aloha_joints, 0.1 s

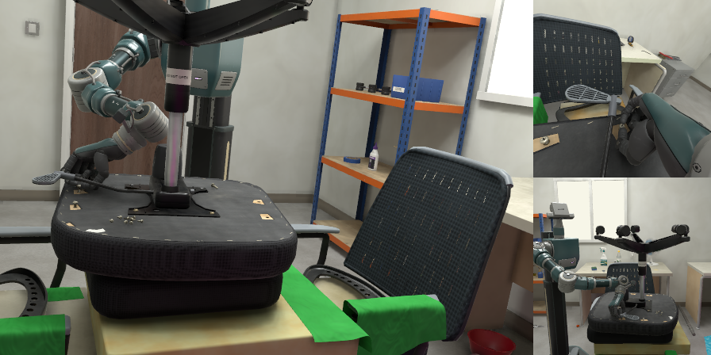R joints 63 -4 -85 64 22 -111 153, 605 65 821, 42 -2 -91, 12 -99 8, 0, tips 15 36 106, 21 55 108, 7 44 74, -10 41 67, -22 40 60. Torso joints 672. Camera 1526 888 1144, -91 -37 -21, -40 91 11
[1.106, -0.077, -1.482, 1.123, 0.392, -1.938, 2.672, 0.00, 0.015, 0.036, 0.106, 0.021, 0.055, 0.108, 0.007, 0.044, 0.074, -0.010, 0.041, 0.067, -0.022, 0.040, 0.060, 0.672]

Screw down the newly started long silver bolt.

[1.106, -0.078, -1.482, 1.122, 0.392, -1.938, 2.672, 0.00, 0.019, 0.037, 0.105, 0.019, 0.054, 0.107, 0.007, 0.044, 0.074, -0.010, 0.041, 0.066, -0.022, 0.040, 0.060, 0.672]
